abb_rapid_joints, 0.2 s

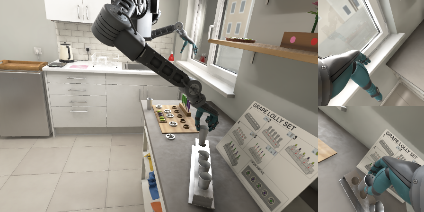R joints 7 75 -44 101 63 -21 2, 444 -403 158, 1 0 -100, 91 41 1, 36, tips 15 20 124, 24 71 125, 6 70 125, -10 43 56. L joints -44 39 55 133 64 -74 -3, 323 499 383, 0 0 -100, -100 0 0, 96, tips 15 12 123, 21 -106 124, 4 -106 125, -13 -107 122. Torso joints 635. Base. Camera 334 -1195 553, -12 92 -37, 98 16 8
T_ROB_R: MoveAbsJ [7.3,75.0,-44.5,100.8,62.8,-21.2,2.4], vmax, fine, tool0;
T_ROB_R: g_MoveTo 36.0;
T_ROB_R: Set_thumb [15.2,19.5,124.0];
T_ROB_R: Set_index [24.0,70.8,125.1];
T_ROB_R: Set_middle [6.1,70.3,125.1];
T_ROB_R: Set_ring [-9.9,43.0,55.7];
T_ROB_L: MoveAbsJ [-44.5,38.9,55.3,132.8,64.5,-73.8,-2.6], vmax, fine, tool0;
T_ROB_L: g_MoveTo 96.0;
T_ROB_L: Set_thumb [15.0,12.0,123.1];
T_ROB_L: Set_index [21.1,-105.7,124.2];
T_ROB_L: Set_middle [4.0,-106.2,125.3];
T_ROB_L: Set_ring [-12.5,-106.9,121.5];
Set_torso [634.9];
Set_base [0.0,0.0,0.0];

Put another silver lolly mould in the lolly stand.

T_ROB_R: MoveAbsJ [9.2,74.7,-45.9,96.0,71.3,-19.9,-5.6], vmax, fine, tool0;
T_ROB_R: g_MoveTo 21.6;
T_ROB_R: Set_thumb [16.2,30.0,122.5];
T_ROB_R: Set_index [23.4,65.7,124.3];
T_ROB_R: Set_middle [5.9,63.9,123.2];
T_ROB_R: Set_ring [-9.9,43.0,55.6];
T_ROB_L: MoveAbsJ [-44.5,38.9,55.4,132.8,64.5,-73.8,-2.7], vmax, fine, tool0;
